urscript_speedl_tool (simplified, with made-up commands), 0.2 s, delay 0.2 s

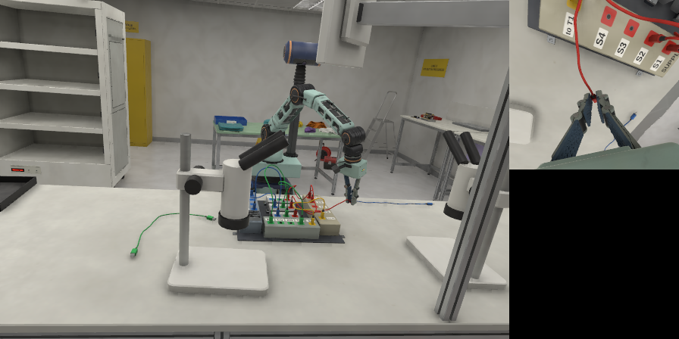R 443 498 1243, 19 97 16, -65 0 76, 12. Base. Camera 606, 2 31 95, 100 -8 0

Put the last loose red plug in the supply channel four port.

speedl(in_tool([0.084, -0.009, -0.055, -0.02, 0.95, 0.62]), a=5)
rq_move(254)
set_base([0.000, 0.000, 0.00])
